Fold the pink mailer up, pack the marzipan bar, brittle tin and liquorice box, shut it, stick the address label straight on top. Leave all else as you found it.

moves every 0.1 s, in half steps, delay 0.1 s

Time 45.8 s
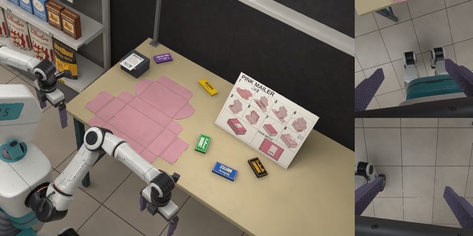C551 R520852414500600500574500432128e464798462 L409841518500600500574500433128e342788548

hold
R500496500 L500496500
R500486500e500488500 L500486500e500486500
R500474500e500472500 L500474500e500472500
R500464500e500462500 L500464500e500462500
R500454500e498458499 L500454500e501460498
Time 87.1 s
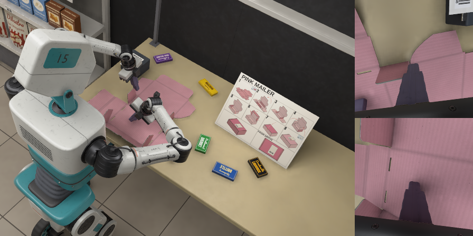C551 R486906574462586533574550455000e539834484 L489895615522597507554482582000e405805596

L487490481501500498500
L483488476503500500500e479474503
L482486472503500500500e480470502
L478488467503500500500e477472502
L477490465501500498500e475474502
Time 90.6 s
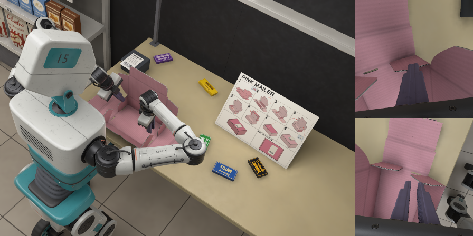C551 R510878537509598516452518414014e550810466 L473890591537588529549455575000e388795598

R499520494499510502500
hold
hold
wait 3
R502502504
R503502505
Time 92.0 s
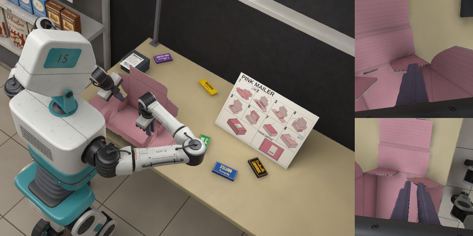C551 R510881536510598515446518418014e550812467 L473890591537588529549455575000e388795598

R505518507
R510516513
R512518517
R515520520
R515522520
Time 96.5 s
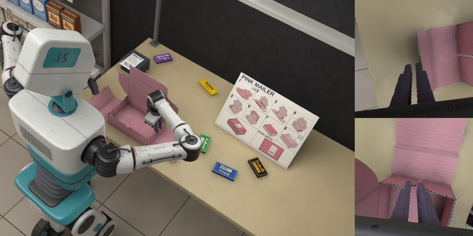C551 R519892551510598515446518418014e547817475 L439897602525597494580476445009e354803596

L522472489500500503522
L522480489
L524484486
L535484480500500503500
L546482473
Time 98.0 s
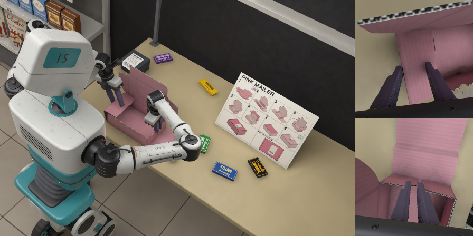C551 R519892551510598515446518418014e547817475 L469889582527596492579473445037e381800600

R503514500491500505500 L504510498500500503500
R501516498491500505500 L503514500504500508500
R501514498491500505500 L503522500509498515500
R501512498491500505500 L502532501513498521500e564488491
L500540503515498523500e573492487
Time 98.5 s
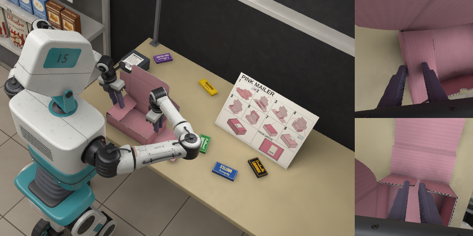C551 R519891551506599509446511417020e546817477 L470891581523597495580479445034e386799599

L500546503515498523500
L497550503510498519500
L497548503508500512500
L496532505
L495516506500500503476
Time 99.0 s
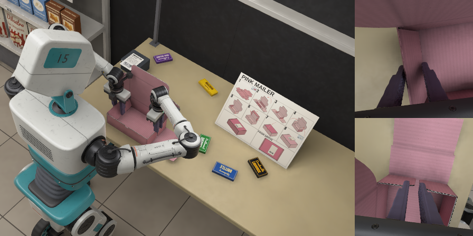C551 R519891551505600507445508417020e546817478 L470902581506600506583499444034e403801596

L490508510
L487504510502500501466
L490502510
L502500501
L504498501
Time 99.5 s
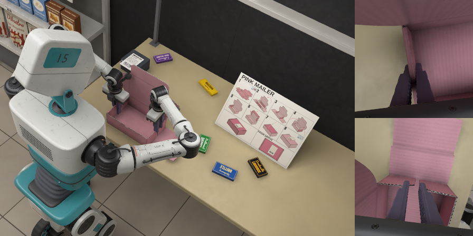C551 R519891551505600507445508417020e546817478 L468904583505600507583500445009e401801597

hold
L506496499
hold
hold
hold
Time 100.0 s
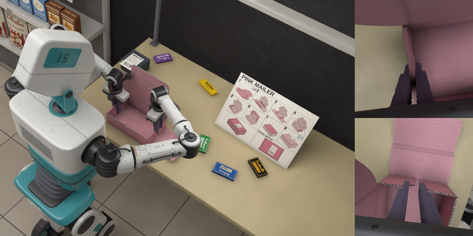C551 R519891551505600507445509417020e546817478 L468904583504600508583501445008e402801596

hold
L504506501498500499507
L504516501
L502520501
L502528501
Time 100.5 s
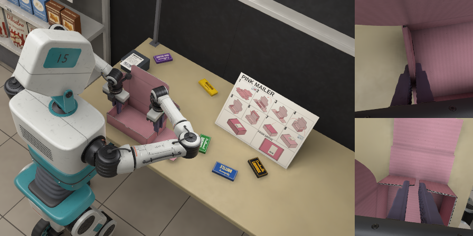C551 R519891551505600507445509417020e546817478 L468904583505600507583500445008e402801597

L502532501500500500507
L502530501498500499517
L500514500
L504494498
L504486498
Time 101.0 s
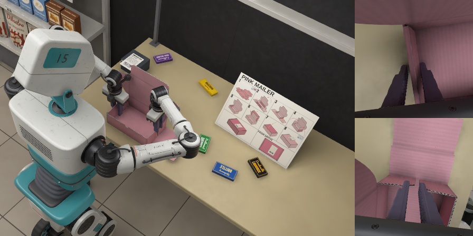C551 R519891551505600507445509417020e546817478 L468907583506600507583499445026e401803597

L499480502
L497460503
L500440503
L500430503e488456495
L499432502
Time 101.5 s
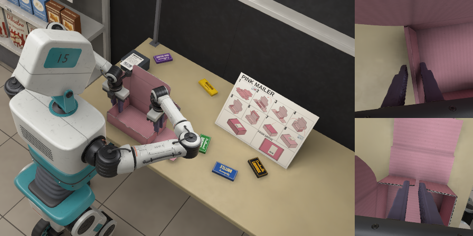C551 R520891551505600507445509417020e546817477 L468900583506600507584499445026e399798597

L491450508
L483470512
L484488510
L488504508
L493516505
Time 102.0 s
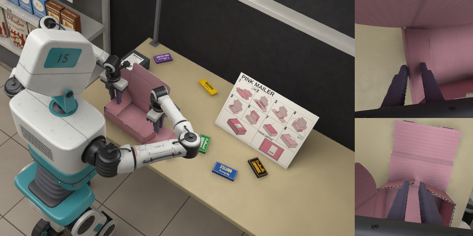C551 R519892551505600507446508417021e546817478 L466886584506600507584499445027e394791597

L499522502
L500526500
L503524500
L503514500
L503506500
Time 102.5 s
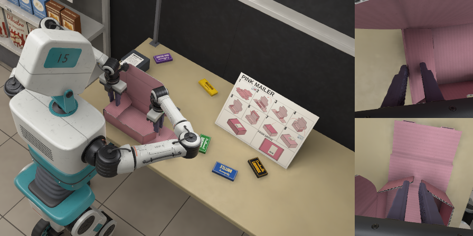C551 R519892551505600507445509417021e546817478 L465891585505600507584500445027e394794597

hold
hold
hold
L500490500
L502478501
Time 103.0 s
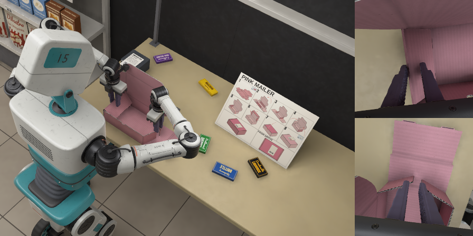C551 R519892551505600507445509417021e546817478 L465892585505600507583500445026e395794597

L498472509500502500500
L494474516500504500500
L486486520
L479498519
L483506512
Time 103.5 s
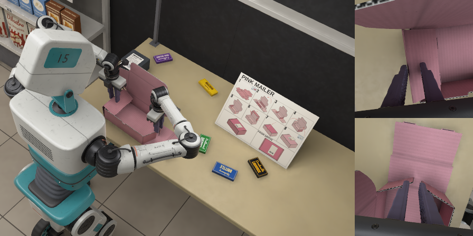C551 R520892551505600507445508417020e546817478 L464886587505600507582499443027e391792597

L493510505
L499516502
L500520500
L500524500
L501524498
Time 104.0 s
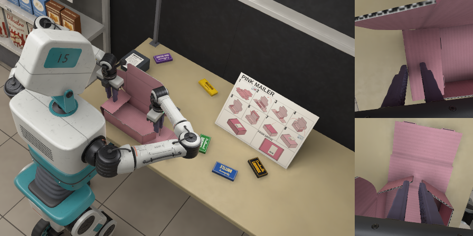C551 R520892551505600507445508417021e546817478 L461889590505600507583500444026e389794598

L501526498
R500508500
R496508502
R492508506
R487508510
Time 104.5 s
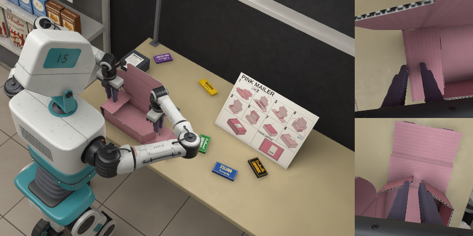C551 R519892551505600507445509417020e546817478 L461889590505600507582499443026e389794598

R483506512
R479508513
R477508515
R481510510
R486514507
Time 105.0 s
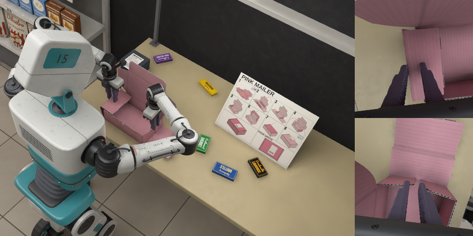C551 R515891554505600507445509417019e544817482 L461889590506600507582499443026e389794598

R492514504
hold
hold
hold
L499520502500500503508e508498499
L499516502500500500500
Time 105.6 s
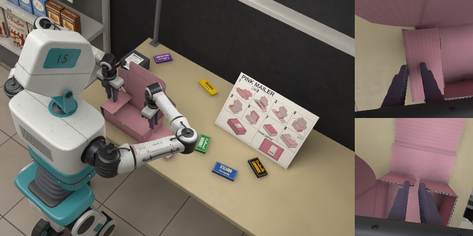C551 R514891555505600508445509417019e543817483 L461889589506600507582499443026e389794598

L499514504495502493500
L501512508490504487500
L501510508487504481500
L503506505487502479500
L505504504487502479500
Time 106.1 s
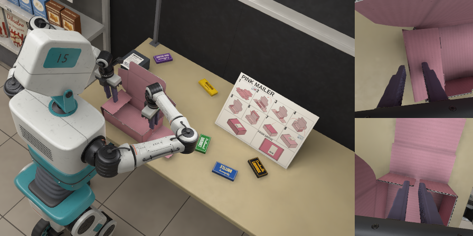C551 R514891555505600508445509417020e543817483 L461889590515599499580488442034e381796599

L506502502490502481500
L508502496493500489500
L513502490
L519502487
L519504487
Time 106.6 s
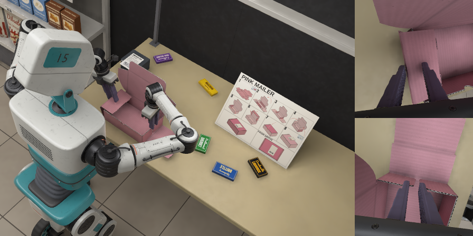C551 R514891555505600507445509417020e543817483 L463890589527596491577472443034e374800600

L515504491
L509504495
L504506498502500501500
L504510498505500507500
L503520500510498513500
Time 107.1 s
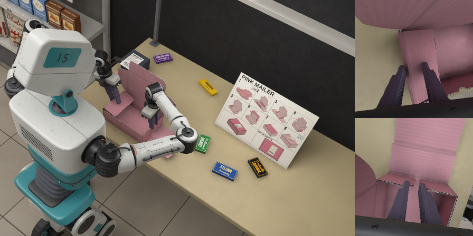C551 R514891555505600507445509417020e543817483 L466890587527596492577473443034e377800600

L503528500513498519500
L502538501515498523500e574490491
L503544503515498523500
L500548503512498517500
L499548502507498511500
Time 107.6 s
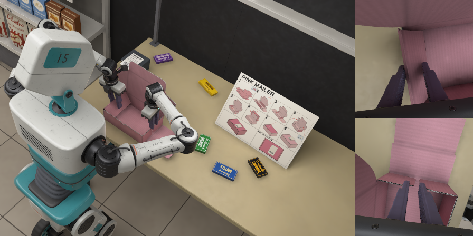C551 R514891555505600507445509417020e543817483 L466897587512599502581492442034e393798598

L497532503
L496512505502500501476
L492502506
L491500508500500500466
L495498506
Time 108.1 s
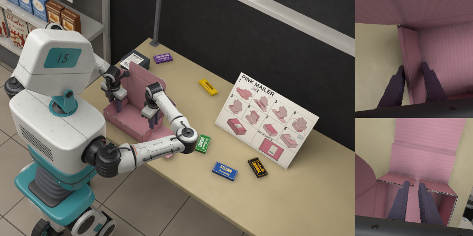C551 R514891555505600507445509417020e543817483 L465904587505600507582500443034e398801598

hold
L502496501
L502496501
L502496501
L502496501
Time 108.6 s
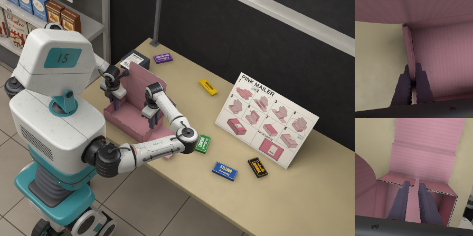C551 R514891555505600507445509417020e543817483 L464904588504600508582501442008e397801598

hold
hold
L503502503497500497510
L506504502497502497508
hold
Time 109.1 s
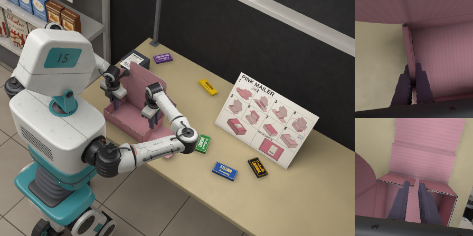C551 R514891555505600507445509417020e543817483 L464904588504600508582501442008e397801598

R501514498499500502497
R503514497500500500500
R503516497501500498500
R501516498503500497500
R501514498503500497500 L499502502500500500484
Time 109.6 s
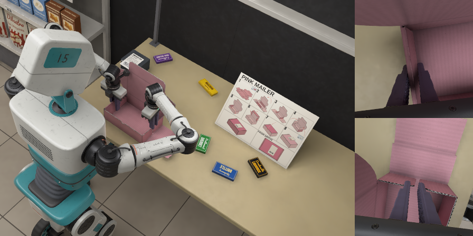C551 R514892555505600508445510417016e544817483 L465904588505600507581500442016e397801598

hold
hold
hold
L504498498
hold
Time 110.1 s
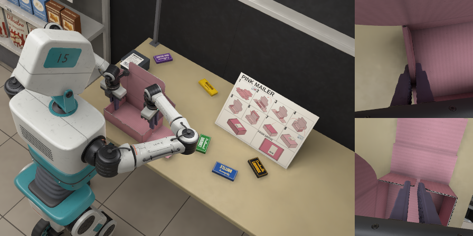C551 R514892555507599510446512417016e544817482 L464904589505600507581500442008e397801598

L504498498
R501514498 L504498498
L504496498
hold
hold
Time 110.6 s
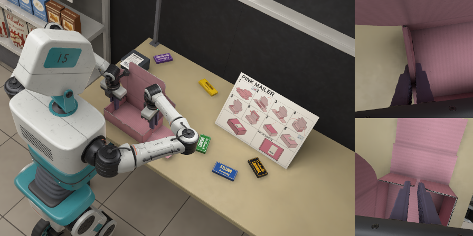C551 R514892555507599510446512417016e544817482 L464904589504600508581501442008e397801598

hold
L504506501498500499506
L506514502
L503518503498502499500
L503524503
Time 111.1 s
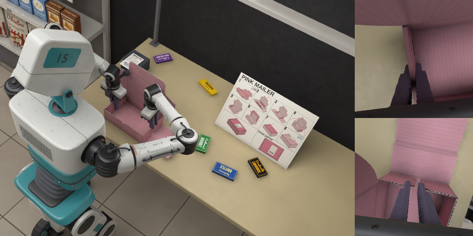C551 R514892555507599510445512417016e544817482 L465904589505600507581500441008e397801598

L503532503
L503536503
L503538500
L501532498499500502506
hold
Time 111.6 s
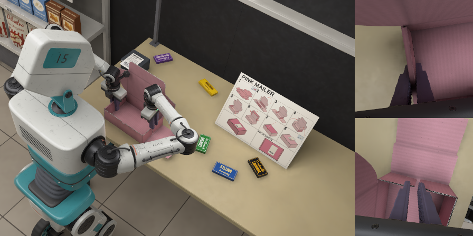C551 R514892555507599511446513417016e544817482 L465906589505600508581500441009e398802598

hold
L498522499497500500490
L500522500
hold
L500522500500502500500
L500520500508500494500
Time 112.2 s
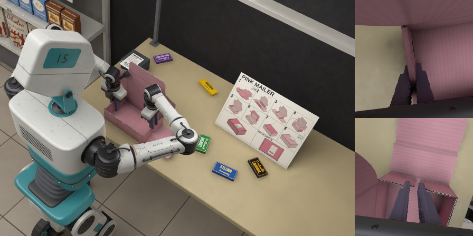C551 R514892555507599510445513417017e544817482 L465907589505600508581500441009e398803598

L498520499519500487500
L498518499526500480500
L497518497532500477500
L497520497528500479500e485528506
Re500498500 L497520497520502485500e488536505
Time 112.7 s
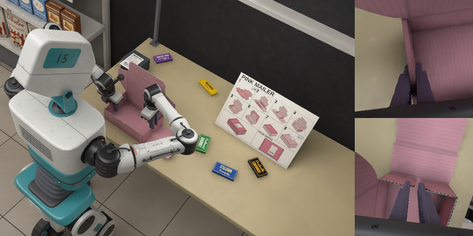C551 R514892555507599510445513417016e544817482 L465906589518595524581500441009e396801598

L498526496513500490500
L497530495504500495500
L497534497493502505500
L497534497483502512500
L497536497474500520500
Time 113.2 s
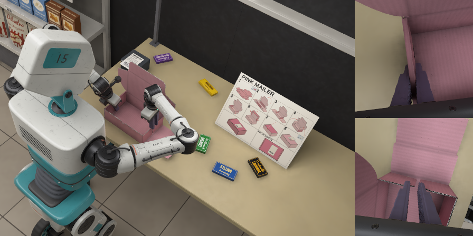C551 R514892555507599511445513417016e544816482 L465906589521593529581500441009e394804599

L497536497467500525500
L498536499465500523500
L498536499475500518500
L500534500481500513500
hold
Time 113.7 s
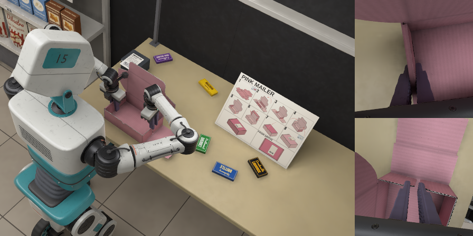C551 R514892555507599511445513417016e544816482 L465907589508599510581500441009e396803598

hold
L500528500
L500522500495500503500
L500520500503500497500
L500518500513500490500
L498516499524500483500
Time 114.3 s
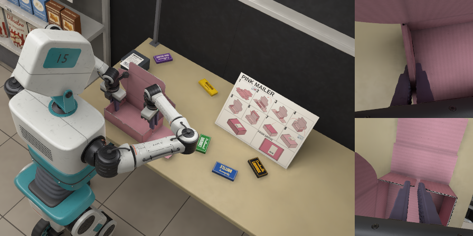C551 R514892555507599510445512417016e544816482 L465907589507599510581500441008e397804598

L498516499533500475500
L498514499536500472500
L497514497529500480500
R501506498 L497516497526500480500
R501494498500500500500 L498514496528500479500e507534501
